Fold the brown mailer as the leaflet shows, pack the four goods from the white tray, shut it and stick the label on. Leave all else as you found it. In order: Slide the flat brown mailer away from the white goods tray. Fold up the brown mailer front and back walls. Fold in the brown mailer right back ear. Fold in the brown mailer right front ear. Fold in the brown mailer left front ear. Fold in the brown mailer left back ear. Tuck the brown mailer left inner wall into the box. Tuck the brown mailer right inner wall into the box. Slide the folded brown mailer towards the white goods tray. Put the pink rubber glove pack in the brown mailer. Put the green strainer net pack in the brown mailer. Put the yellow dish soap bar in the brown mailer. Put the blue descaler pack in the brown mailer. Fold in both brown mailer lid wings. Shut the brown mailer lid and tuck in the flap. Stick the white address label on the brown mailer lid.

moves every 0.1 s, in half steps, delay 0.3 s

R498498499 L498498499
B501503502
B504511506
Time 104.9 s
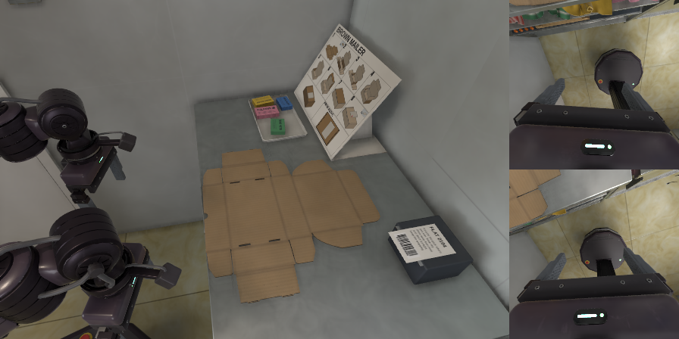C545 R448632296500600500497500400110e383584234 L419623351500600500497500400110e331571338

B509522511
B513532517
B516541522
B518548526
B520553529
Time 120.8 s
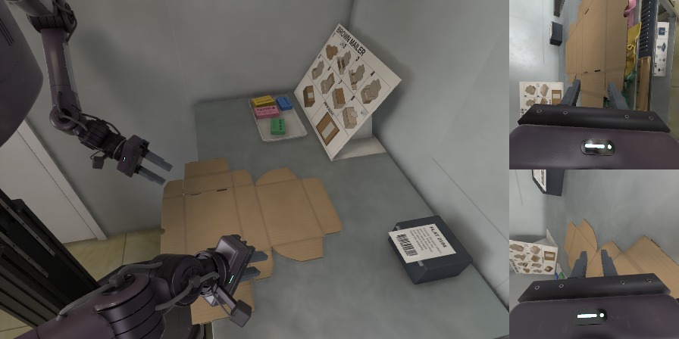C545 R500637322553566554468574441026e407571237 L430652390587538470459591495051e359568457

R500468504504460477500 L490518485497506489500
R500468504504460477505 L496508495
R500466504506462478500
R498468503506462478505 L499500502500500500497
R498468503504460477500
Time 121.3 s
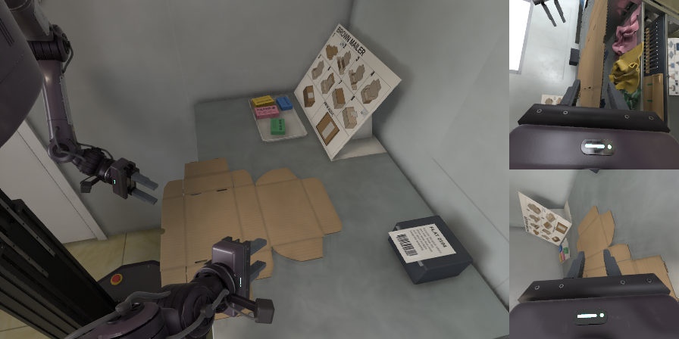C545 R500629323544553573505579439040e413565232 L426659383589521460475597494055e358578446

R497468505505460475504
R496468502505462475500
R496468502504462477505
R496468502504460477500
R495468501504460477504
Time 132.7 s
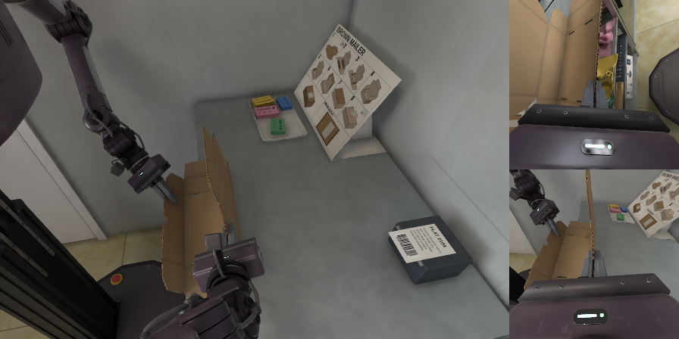C545 R481628334493536593594470519002e435553232 L442659376566560455428568486003e370569459

R461534491507498469500 L502506501501500491500
R464536490507498469500 L502506501501500491500
R467536492507498469500 L502506501501500491500
R474530494504498477500 L502506501501500491500
R480524495503498483500
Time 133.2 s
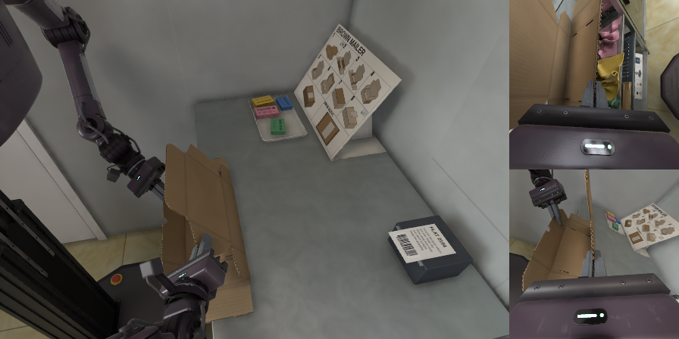C545 R468635332506529596575436515002e427554229 L442660376573554457436576486003e368572457

L502506501499500497500
hold
hold
hold
R507500500496498511500 L502502501499500506500
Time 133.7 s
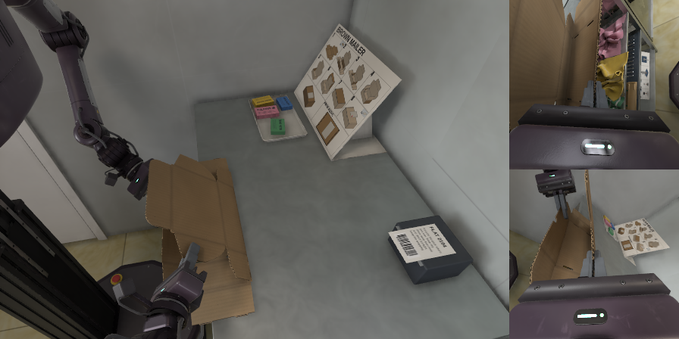C545 R464638331509524597565425513002e425557230 L442660376576550458440579487003e368574455

R519490504494498522500 L503502502498500511500
R532480505492498533500 L503502502495500516500
R540474507491500542500 L503502502495502520500
R546474509489500545500 L505502503494502526500
R548476510489498545500e538494514 L505502503493502528500
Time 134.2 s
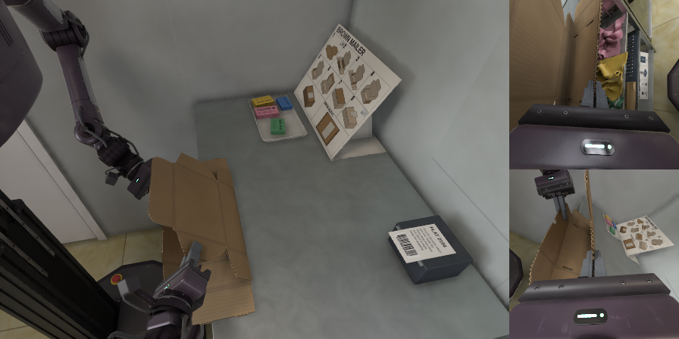C545 R467636331506527596572432515002e427555230 L442660376573553458437576486003e368572457

R550482509489498545500 L505502503493502531500
R552488510491500546500 L505502503491502534500
R552492510491500546500 L505502503490502536500
R552496510491500546500 L505504503491502539500
R550500509490500543500 L505504503491502539500
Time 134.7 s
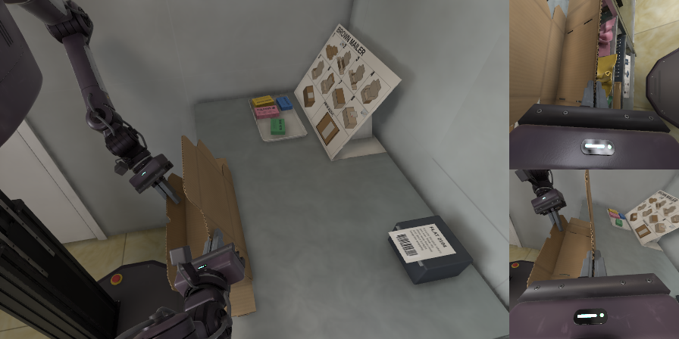C545 R480629334493535593593468519002e437554234 L443659376558567454420557483003e373567462

R549504508491500542500 L503504502491502539500
R544508508493500540500 L503506502491500539500
R540510507492500537500 L503506502491500539500e548506494
R529510506493500531500 L502506501492500533500
R520508505494500522532 L499506502493500524500
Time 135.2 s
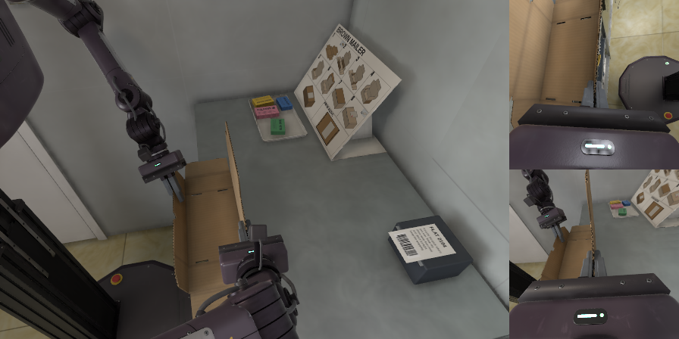C545 R494626337479537590598507520002e451557247 L445658377532579448405525480003e381566464

R508504502 L497506501496500514500
R498502499498500503500
hold
R497500501
hold
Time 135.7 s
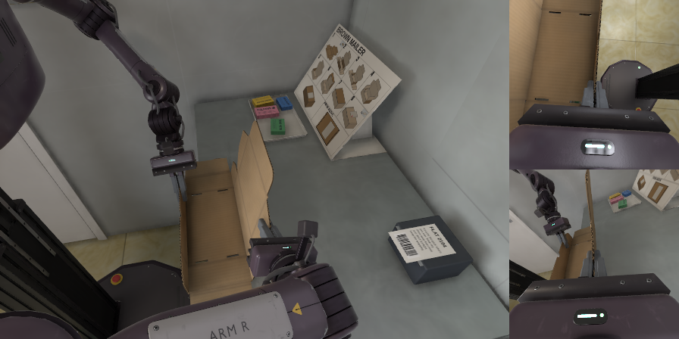C545 R501628338471535589594527520002e459557256 L447657377515582445402504480003e388567463

R499496497
R503490479
R510482460
R514478450
R514478453
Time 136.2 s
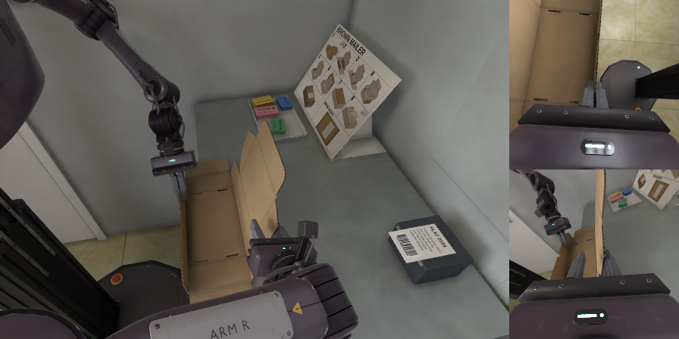C545 R501628337471536589594527520034e459556256 L447658377515582445402504480003e388567462

R507488472
R500494493
R496498502
hold
hold
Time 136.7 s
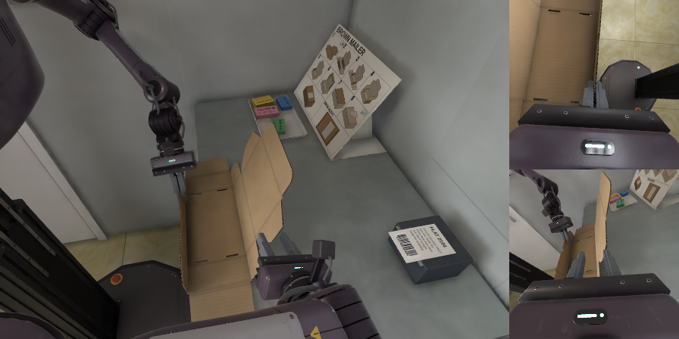C545 R505623327471536589594527519034e460551254 L446658377515582445402504480003e388567463

hold
hold
R496498502
hold
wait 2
R499522497491506499494
